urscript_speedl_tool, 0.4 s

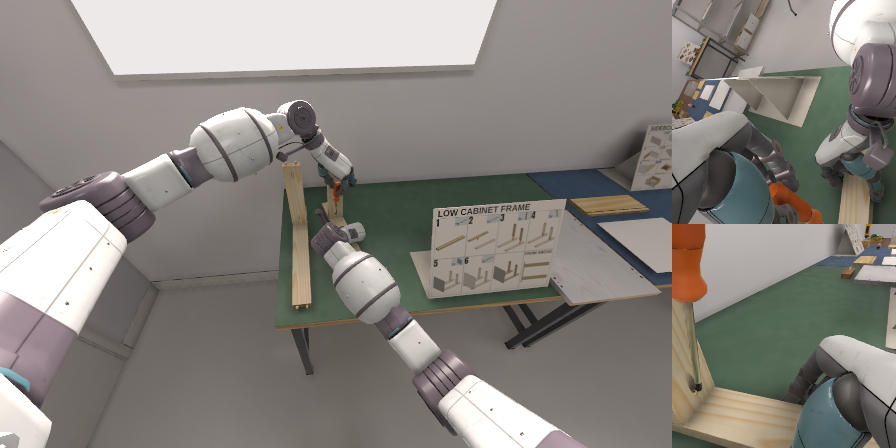R 39 718 627, -20 84 51, 94 1 34, 34, tips 21 20 153, 22 94 154, 9 55 79. L 1 485 645, 3 93 35, -92 -11 38, 10, tips 21 -44 152, 36 -75 155, 8 -74 153. Base. Head 2 46. Camera 1538, 0 72 70, 100 0 0

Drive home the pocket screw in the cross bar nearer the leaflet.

speedl(in_tool([0.000, 0.000, 0.000, 0.00, 0.00, 0.00]), a=5) # right
rq_move(214) # right
set_thumb([0.000, 0.000, 0.000]) # right
set_index([0.000, 0.000, 0.000]) # right
set_middle([0.000, 0.000, 0.000]) # right
speedl(in_tool([-0.029, -0.030, 0.016, -0.27, 0.04, -1.28]), a=5) # left
rq_move(255) # left
set_thumb([-0.001, -0.003, -0.002]) # left
set_index([0.000, 0.000, 0.000]) # left
set_middle([0.000, 0.000, 0.000]) # left
set_base([0.000, 0.000, 0.000])
set_head([0.00, 0.00])
